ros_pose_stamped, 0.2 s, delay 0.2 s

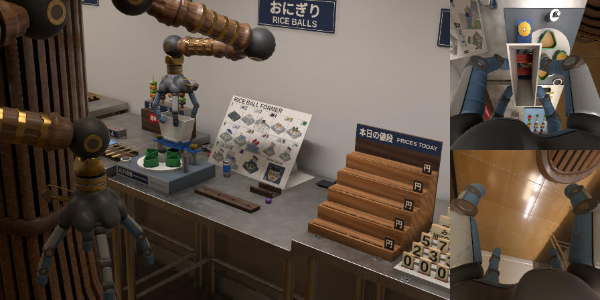R 301 -444 241, 0 0 -100, 77 64 0, 195, tips 0 -110 179, 109 0 179, 0 109 179, -109 0 179. L 34 686 227, 0 0 -100, 35 -94 0, 75, tips 0 47 178, 49 -1 178, 2 -47 178, -47 1 178. Base. Camera 875 -1433 883, -27 90 -33, 96 29 1
right_pose: {position: {x: 0.3005, y: -0.4440, z: 0.2406}, orientation: {x: -0.425, y: -0.905, z: 0.002, w: 0.001}}
right_gripper: {position: 0.1954}
right_thumb: {thumb_x: 0.0000, thumb_y: -0.1096, thumb_z: 0.1789}
right_index: {index_x: 0.1094, index_y: 0.0000, index_z: 0.1790}
right_middle: {middle_x: 0.0000, middle_y: 0.1094, middle_z: 0.1790}
right_ring: {ring_x: -0.1094, ring_y: 0.0000, ring_z: 0.1790}
left_pose: {position: {x: 0.0339, y: 0.6864, z: 0.2270}, orientation: {x: 0.984, y: 0.176, z: 0.002, w: 0.001}}
left_gripper: {position: 0.0747}
left_thumb: {thumb_x: 0.0000, thumb_y: 0.0470, thumb_z: 0.1783}
left_index: {index_x: 0.0485, index_y: -0.0010, index_z: 0.1781}
left_middle: {middle_x: 0.0021, middle_y: -0.0473, middle_z: 0.1781}
left_ring: {ring_x: -0.0471, ring_y: 0.0006, ring_z: 0.1783}
base: {forward: 0.0000, left: 0.0000, turn_left: 0.000}

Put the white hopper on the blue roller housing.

right_pose: {position: {x: 0.3005, y: -0.4439, z: 0.2407}, orientation: {x: -0.425, y: -0.905, z: 0.001, w: 0.001}}
left_pose: {position: {x: 0.0340, y: 0.6862, z: 0.2261}, orientation: {x: 0.984, y: 0.176, z: 0.001, w: 0.000}}
left_gripper: {position: 0.0833}
left_thumb: {thumb_x: 0.0000, thumb_y: 0.0532, thumb_z: 0.1783}
left_index: {index_x: 0.0543, index_y: -0.0008, index_z: 0.1783}
left_middle: {middle_x: 0.0018, middle_y: -0.0527, middle_z: 0.1782}
left_ring: {ring_x: -0.0534, ring_y: 0.0005, ring_z: 0.1784}
